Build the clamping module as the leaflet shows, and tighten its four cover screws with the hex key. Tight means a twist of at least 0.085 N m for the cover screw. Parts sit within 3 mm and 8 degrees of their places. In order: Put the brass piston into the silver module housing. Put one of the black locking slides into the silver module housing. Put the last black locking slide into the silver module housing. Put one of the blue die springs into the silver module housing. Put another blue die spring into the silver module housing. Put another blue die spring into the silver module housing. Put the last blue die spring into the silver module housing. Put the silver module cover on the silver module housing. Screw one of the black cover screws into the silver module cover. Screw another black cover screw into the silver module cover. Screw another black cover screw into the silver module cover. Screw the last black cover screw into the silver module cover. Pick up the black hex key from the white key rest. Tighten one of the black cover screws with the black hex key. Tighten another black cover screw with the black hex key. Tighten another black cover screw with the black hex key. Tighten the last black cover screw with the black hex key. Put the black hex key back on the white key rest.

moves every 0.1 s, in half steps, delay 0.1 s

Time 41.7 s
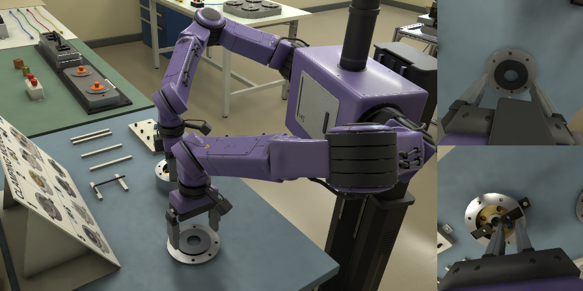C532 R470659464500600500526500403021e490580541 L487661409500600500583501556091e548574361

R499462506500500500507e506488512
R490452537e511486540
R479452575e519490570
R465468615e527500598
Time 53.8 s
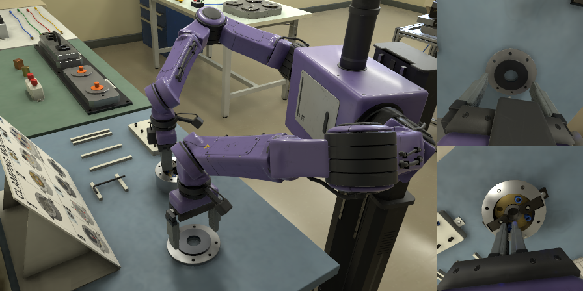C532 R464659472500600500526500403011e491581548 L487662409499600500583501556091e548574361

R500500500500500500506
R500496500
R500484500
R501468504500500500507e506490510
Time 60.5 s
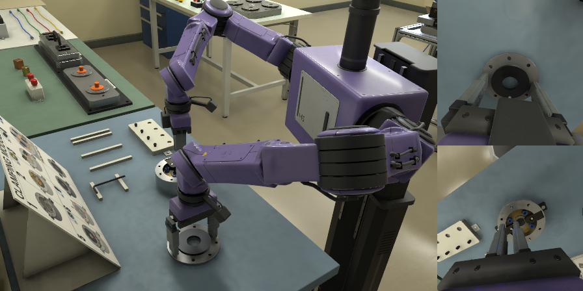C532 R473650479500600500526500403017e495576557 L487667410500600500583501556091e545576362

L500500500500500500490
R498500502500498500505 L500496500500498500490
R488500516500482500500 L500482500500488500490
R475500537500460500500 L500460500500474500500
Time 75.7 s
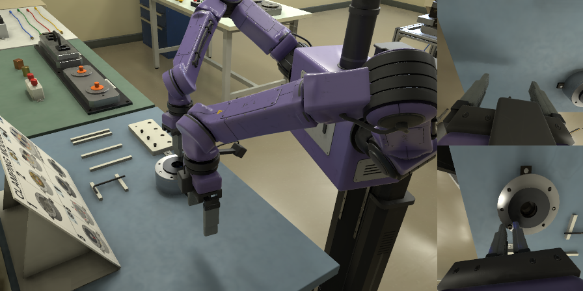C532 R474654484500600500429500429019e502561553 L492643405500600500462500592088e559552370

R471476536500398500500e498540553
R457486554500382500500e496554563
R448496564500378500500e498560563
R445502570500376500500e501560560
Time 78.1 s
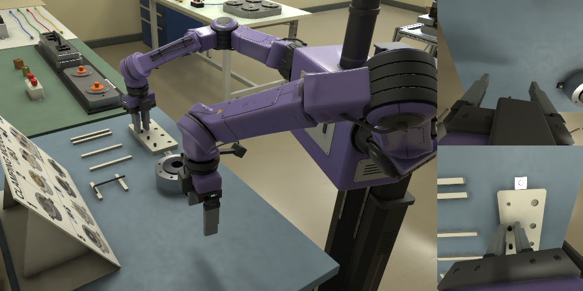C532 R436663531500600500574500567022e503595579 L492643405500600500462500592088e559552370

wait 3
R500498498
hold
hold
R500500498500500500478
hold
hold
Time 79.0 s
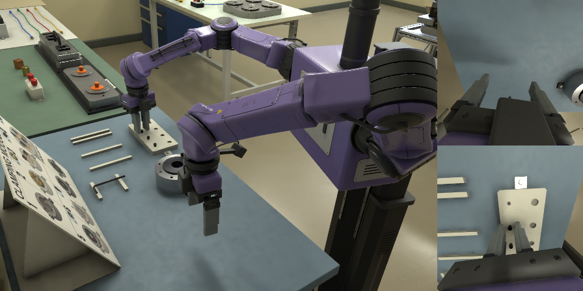C532 R436663530500600500575500567022e503595579 L492643405500600500462500592088e559552370

hold
R500490500500490500500
R500472500500474500500
R503446497500448500500e507492506
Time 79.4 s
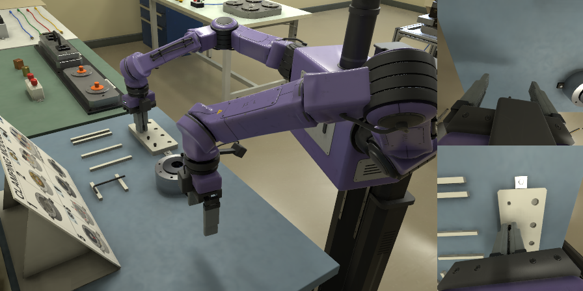C532 R437663530500600500574500567008e503595579 L492643405500600500462500592088e559552370

R507422487500420500500e505488503
R517422463500396500500e497492495
R527442428500384500500
R540470398500380500500
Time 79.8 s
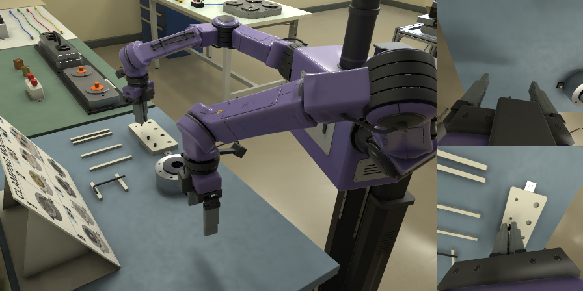C532 R437654529500600500550500586008e504593580 L492643405500600500462500592088e559552370

R546488379500382500500
R549494374500380500500
R550494372500380500500e463504446
R549496374500380500500e460512440
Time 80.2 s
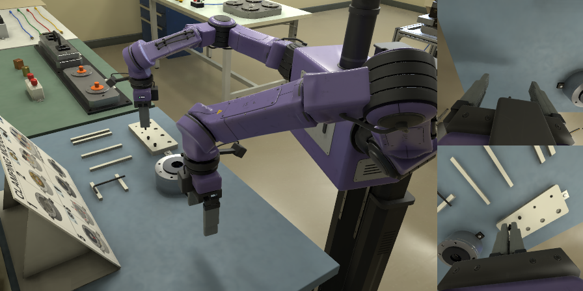C532 R444649511500600500476500597008e500592574 L492643405500600500462500592088e559552370

R549496374498380500500e461516436
R549496374498382500500e463514430
R549496374498382500500e463514420
R543500391498398500500e469516427
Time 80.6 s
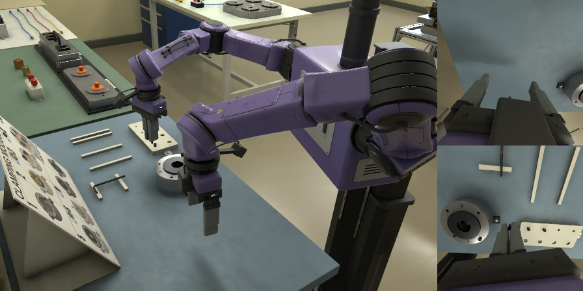C532 R452648490500600500419500559008e493594563 L492643405500600500462500592088e559552370

R532512421500424500500
R518518455500456500500
hold
R503508495498494500500
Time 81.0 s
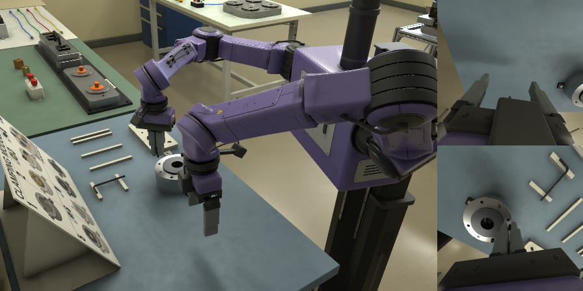C532 R459649474500600500401500514008e489596553 L492643405500600500462500592088e559552370

R500502500
hold
hold
hold
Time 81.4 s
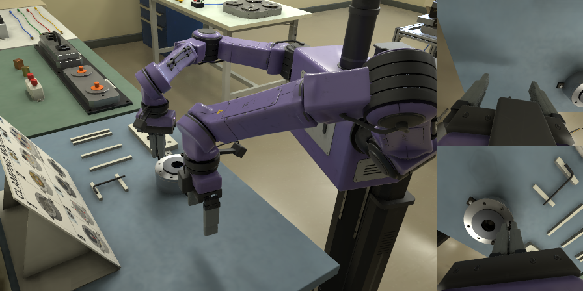C532 R459650474500600500401500511008e489597552 L492643405500600500462500592088e559552370

R500504500
R500506500
R502510500
R502512500
R500512500
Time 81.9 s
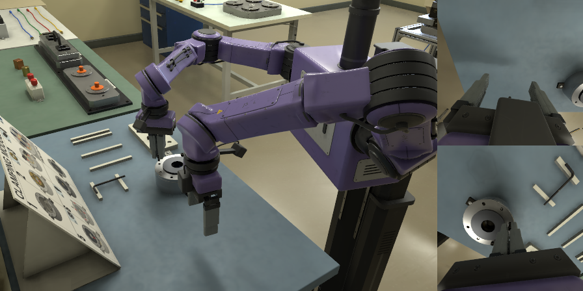C532 R459651474500600500401500511008e489597552 L492643405500600500462500592088e559552370

R500512500
R500512500
R500514500
R500514500
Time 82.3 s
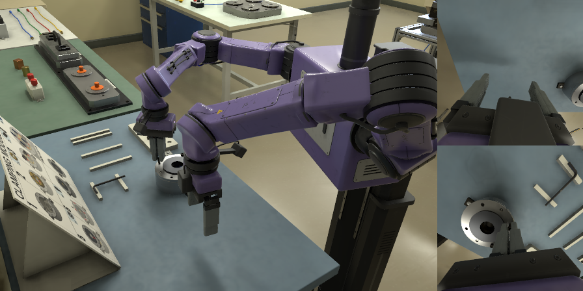C532 R459653474500600500401500511008e489598552 L492643405500600500462500592088e559552370

R500512500
hold
hold
hold
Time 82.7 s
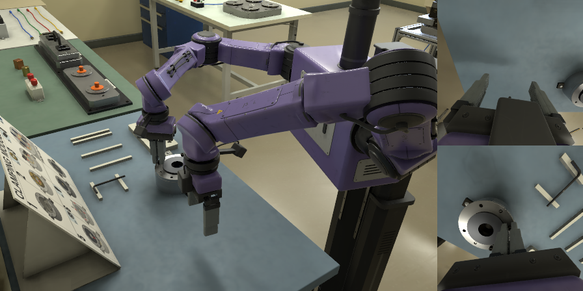C532 R459655474500600500401500511008e489599552 L492643405500600500462500592088e559552370

R502500500500546500500
R502500500500594500500e500480498
R502500500500636500500
R502498500500648500500e501466494
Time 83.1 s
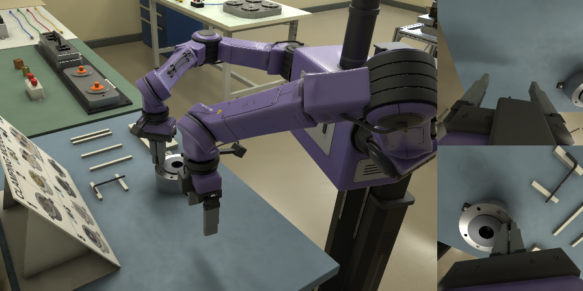C532 R459655474500600500402500522008e489598552 L492643405500600500462500592088e559552370

R502498500500650500500
R502498500500650500500e502462490
R502498500500650498500
R502498500500650498500e503462486
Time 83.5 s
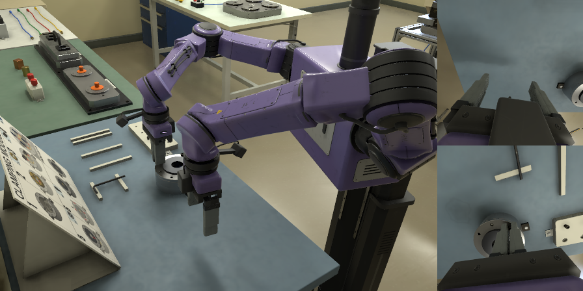C532 R459655474500600500460500592008e489591552 L492643405501600500462500592088e559552370

R502498500500650498500
R502498500500650500500e507460489
R502498500500652500500
R502498500502650500500e508458483
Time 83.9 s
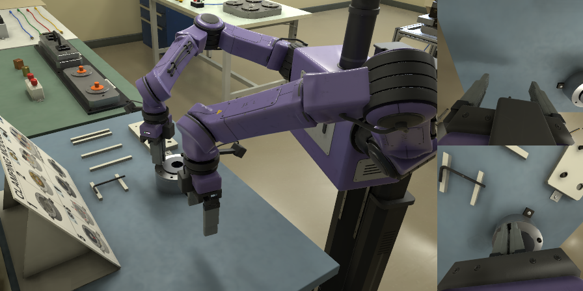C532 R459655474500600500544500590008e490585550 L492643405501600500462500592088e559552370

R502498500500650498500
R502498500500650498500e511458480
R502498500500650498500
R502498500500652500500e514454476
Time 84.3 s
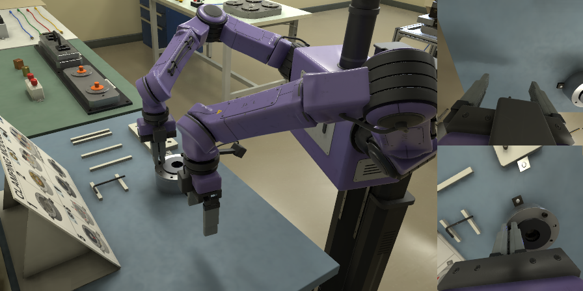C532 R459655474500600500597500525008e492578548 L492643405501600500462500592088e559552370

R502498500500650500500
R502498500500650500500e517454471
R502498500500650498500 L502500500
R502498500500650498500e521454464
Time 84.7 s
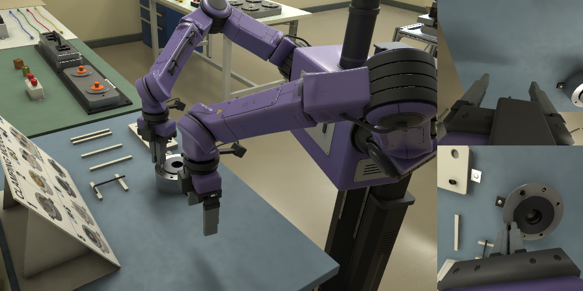C532 R459655474500600500587500452008e494570544 L492643405500600500462500592088e559552370

R502498498500650498500
R502498498500650500500e524456458
R502498500500650500500
R502498500500650500500e529458453
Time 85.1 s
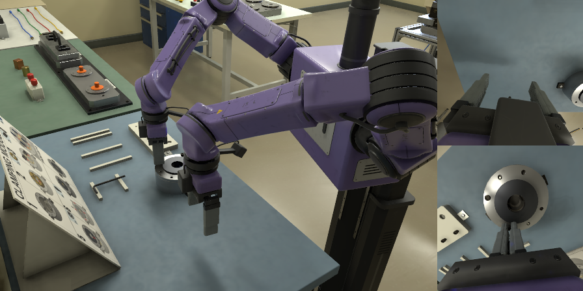C532 R459655474500600500510500400008e498562537 L492643405500600500462500592088e559552370

R502498500500650500500
R502498500500642500500e530464447
R502498500500604500500
hold
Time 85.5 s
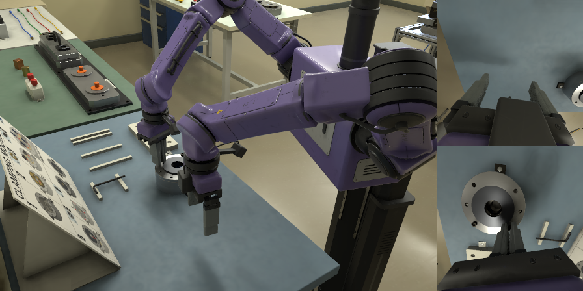C532 R459655474500600499431499428008e503555529 L492643405501600500462500592088e559552370

hold
hold
hold
R500498500502500500514
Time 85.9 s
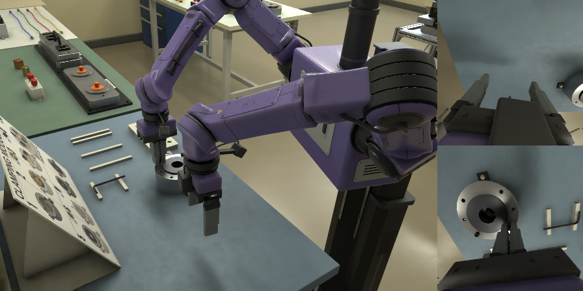C532 R459655474500600499415499447008e505553527 L492643405501600500462500592088e559552370

R500498500502500500508
R500498500
hold
R500496500500496500506
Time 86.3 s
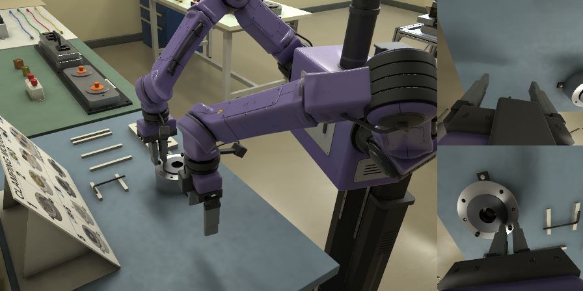C532 R459655474500600500415500447016e505553526 L492643405500600500462500592088e559552370

R499482504500482500500
R497470514500462500500
R485470548500432500500e492508570
R472482586500408498500e485522603
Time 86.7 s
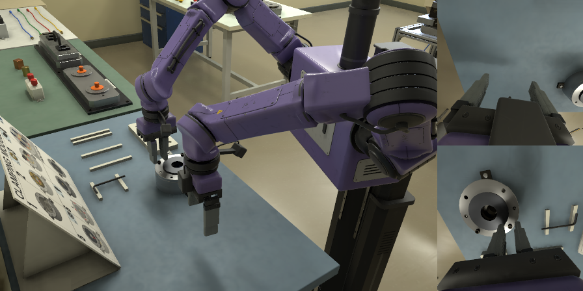C532 R459653474499600500420500440022e505553528 L492643405500600500462500592088e559552370

R461496616500390498500e481538627
R458506632500384498500e486548632
R457508636500380500500e495556628
R457510636500380500500e503562622
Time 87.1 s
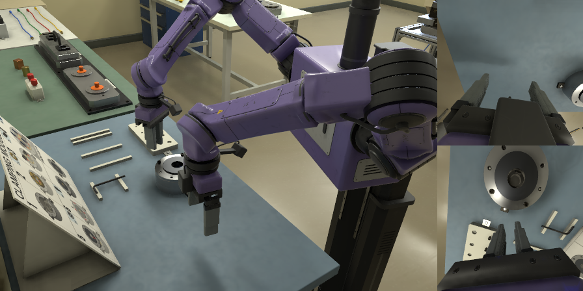C532 R453651490500600500465500406022e503557546 L492643405500600500462500592088e559552370

R457510634502380500500e510564611
R458514628502386500500e513564597
R468532597502414500500e506556565
R480554561502448500500e496546534
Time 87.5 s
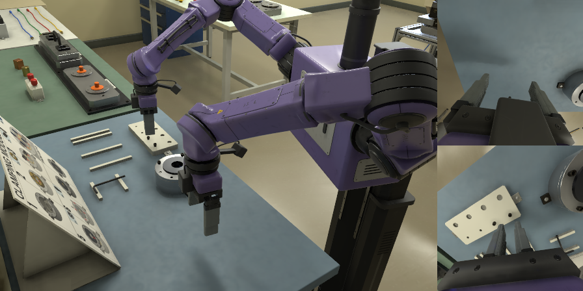C532 R446652512500600499532499405022e504568566 L492643405500600500462500592088e559552370

R492562527502478500500
R496554507
R500534500
R500516498500500500500
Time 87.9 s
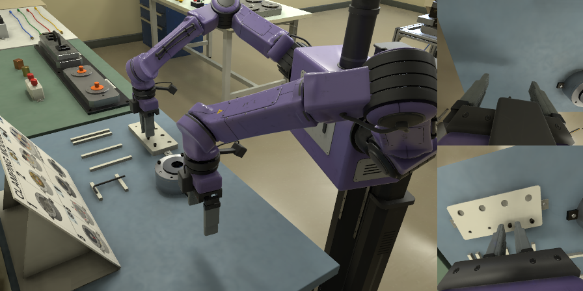C532 R443661520500600500553500415022e503574570 L492643405500600500462500592088e559552370

hold
hold
R500500500
hold
R500500500500500500478
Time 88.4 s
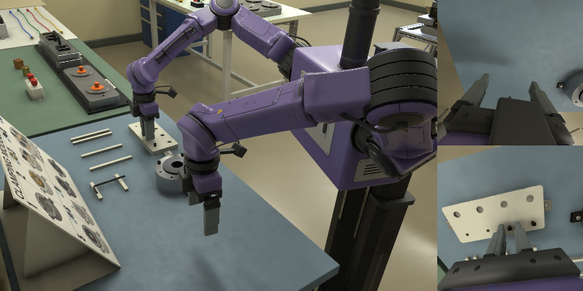C532 R443663520500600500553500415022e502575570 L492643405500600500462500592088e559552370

hold
hold
hold
R500492500500490500500
R500480500500472500500
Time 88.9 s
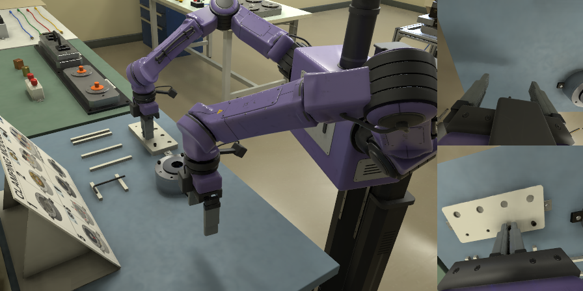C532 R443663520500600500553500415008e502575570 L492643405500600500462500592088e559552370

R502460500500444500500
R502442500500416500500e514504522
R505434495500396500500e514506522
R511438486500386500500e510508519
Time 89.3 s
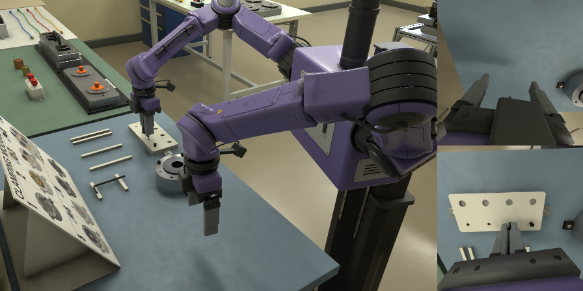C532 R444658520500600500573500432008e504575571 L492643405500600500462500592088e559552370

R523454470500384500500e504506509
R535472457500382500500e499508504
R543486444500382500500e494510499
R547494439500382500500e491510494
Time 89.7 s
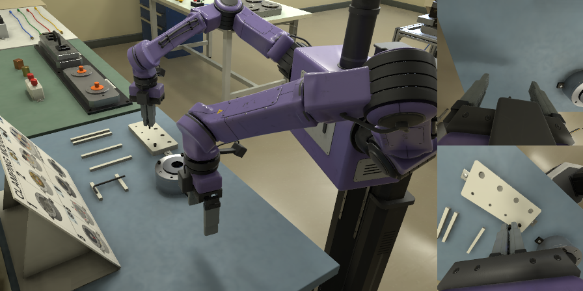C532 R447649516500600500600500491008e505576574 L492643405500600500462500592088e559552370

R550498435500382500500e488510491
R552498436500382500500e486510489
R552498436500382500500e485512486
R552496436500382500500e483514484
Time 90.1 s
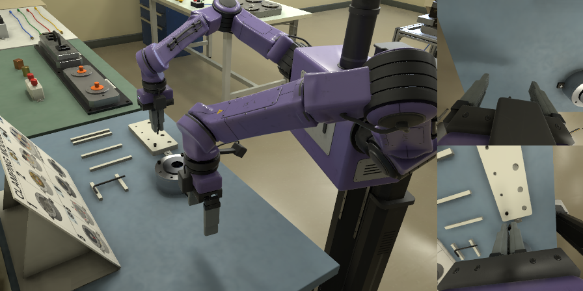C532 R455649506500600500583500556008e503578572 L492643405500600500462500592088e559552370

R552496436500382500500
R552498436498382500500
R552498436498382500500
R550498435498382498500
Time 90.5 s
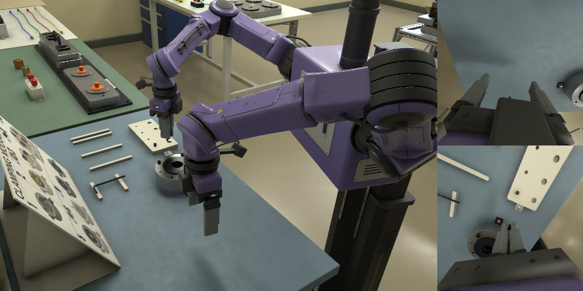C532 R462648497499600501537500593008e500579569 L492643405500600500462500592088e559552370

R552498436500382500500e477514468
R552498436500382500500e475516464
R552498436500382500500e475520464
R550498435500382500500e474520459
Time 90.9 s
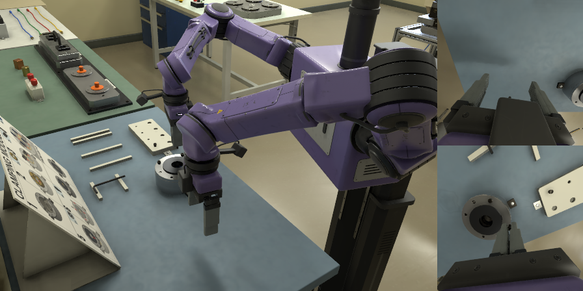C532 R472648485500600500463500593008e496581564 L492643405500600500462500592088e559552370

R550498435500382500500e475520457
R552498436498382500500e476522453
R545504445498396500500e479522456
R534514460498424498500e483524465
